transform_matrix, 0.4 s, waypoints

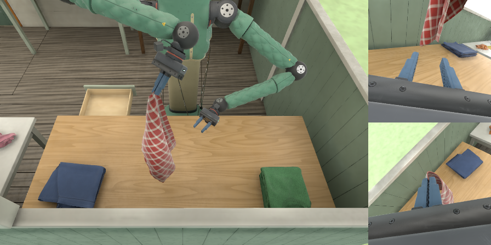R 833 -92 1517, 59 -48 -64, -63 -77 0, 2. L 661 91 1029, 77 -64 -3, -64 -77 0, 43. Base. Camera 1388 1 2116, -57 0 -82, 0 100 1
right matrix: 0.499 -0.633 0.592 0.833 -0.408 -0.774 -0.483 -0.092 0.764 -0.001 -0.645 1.517; gripper: 0.002
left matrix: 0.026 -0.636 0.771 0.661 -0.024 -0.772 -0.636 0.091 0.999 -0.002 -0.035 1.029; gripper: 0.043
base: 0.000 0.000 0.000

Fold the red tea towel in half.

right matrix: 0.499 -0.633 0.592 0.833 -0.408 -0.774 -0.484 -0.091 0.765 -0.001 -0.645 1.517; gripper: 0.000
